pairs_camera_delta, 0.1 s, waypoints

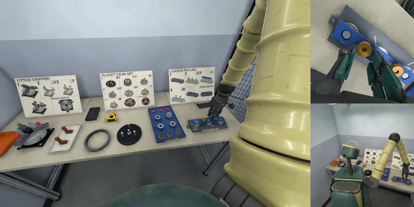R 411 79 785, 0 77 64, -89 29 -35, 34. Head -24 40. Camera 651, 0 -77 -64

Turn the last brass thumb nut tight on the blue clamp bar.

position x=+13 y=+22 z=-27 rotation rx=+0.0 ry=-0.6 rz=-0.2 grip=-1 | head pan=+0.3 tilt=+0.0
